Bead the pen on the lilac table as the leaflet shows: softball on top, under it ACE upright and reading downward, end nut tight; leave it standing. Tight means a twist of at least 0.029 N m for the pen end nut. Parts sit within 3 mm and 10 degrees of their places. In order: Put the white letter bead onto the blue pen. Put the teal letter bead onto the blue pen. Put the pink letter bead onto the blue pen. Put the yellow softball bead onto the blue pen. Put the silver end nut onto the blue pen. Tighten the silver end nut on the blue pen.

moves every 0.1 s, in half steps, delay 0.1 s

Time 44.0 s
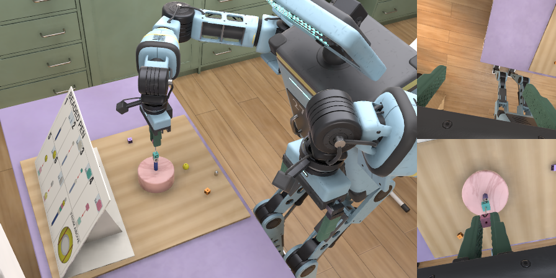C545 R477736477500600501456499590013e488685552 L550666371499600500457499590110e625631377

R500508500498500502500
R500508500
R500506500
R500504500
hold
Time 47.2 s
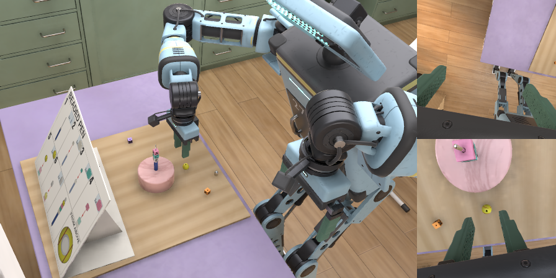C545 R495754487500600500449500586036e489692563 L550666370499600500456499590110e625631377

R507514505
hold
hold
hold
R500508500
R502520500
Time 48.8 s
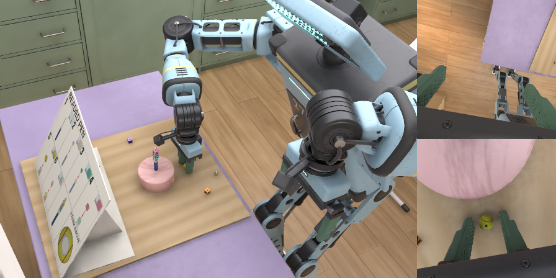C545 R498774488500600500449500586036e490703563 L550666371499600500457499590110e625631377

hold
R500500500500500500500
hold
hold
hold
R500486500
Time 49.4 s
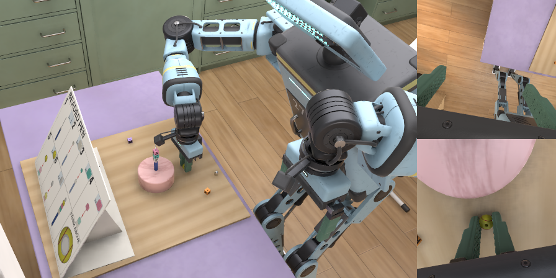C545 R499774488500600500448500586018e490703563 L550666371499600500456499590110e625631377

R498470500500502500500
R494452497500512500500
R491438495500524500500
R487426492500540500500e496460499
R481416489500556500500e497454495
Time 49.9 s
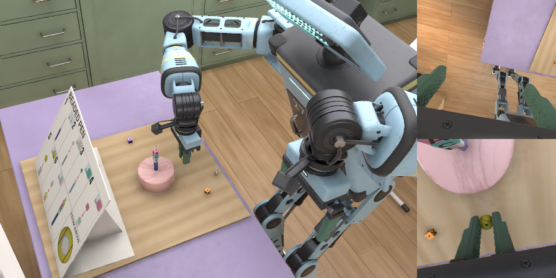C545 R497762487500600500460500592018e489699563 L550666371499600500456499590110e625631377

R477410489500562498500
R477408489500560498500
R478410487500560500500
R478414487500562500500
R476428486500562500500
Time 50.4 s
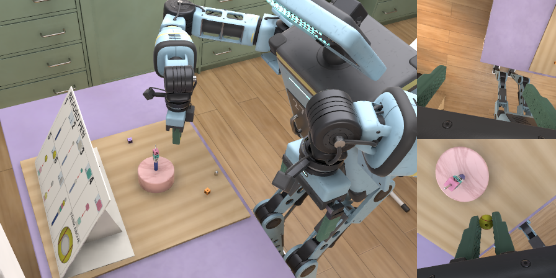C545 R492740484500600500511500599018e489687561 L550666371499600500456500590110e625631377

R470444483500560500500e501466482
R453458477500556500500e500470472
R442466471500550500500 L500500500
R451480475500536500500
R470496483500520502500
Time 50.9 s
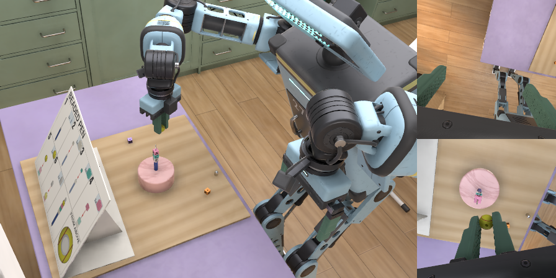C545 R479724478501600500565499576018e489678554 L550666371499600500457499590110e625631377

R487502494500510502500
hold
R500500500
hold
R500502500
R500512500
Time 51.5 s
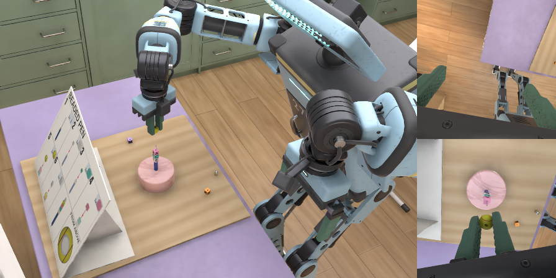C545 R477724476500600500570500572018e489678552 L550666371499600500457499590110e625631377

R500526500498498500500
R500538500
R500544502
R500538500
R500528500
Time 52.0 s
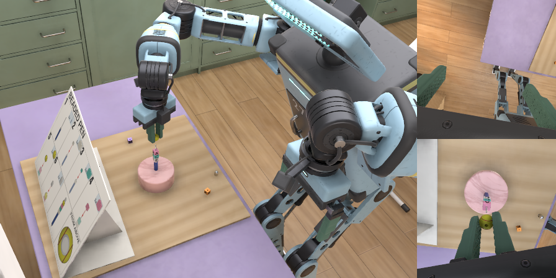C545 R477733477500600500569500572018e488682553 L550666371499600500457499590110e625631377

hold
R500504500
R500500500
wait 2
R500504500
R500506500
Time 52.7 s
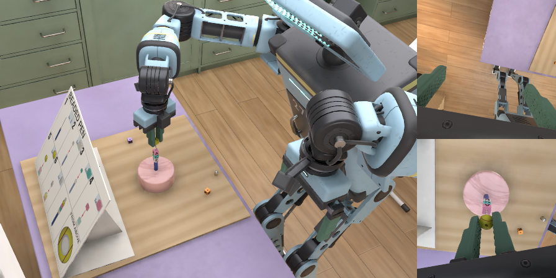C545 R477735477500600499569501572018e488684553 L550666371499600500456499590110e625631377

R500508500
R500508500
R500508500
R500508500502500498500
hold
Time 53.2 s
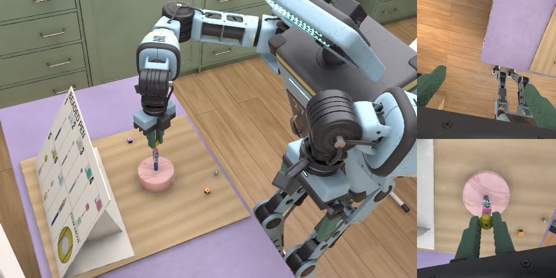C545 R477737477500600499569500572018e488685553 L550666371499600500457499590110e625631377

R500502500500500500500
hold
hold
R500506500
R500512500
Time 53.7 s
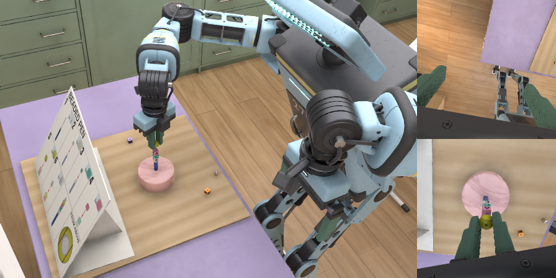C545 R477738477500600500569500572018e488685553 L550666371499600500457499590110e625631377

R500516500500502500500
R500514500
R500510500
R500504500500500502518
R500502500
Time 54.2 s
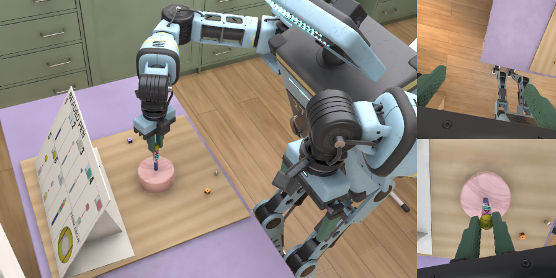C545 R477742477500600500570500572018e488687553 L550666371499600500457499590110e625631377

hold
hold
hold
hold
R500488500
R505474497500498500500
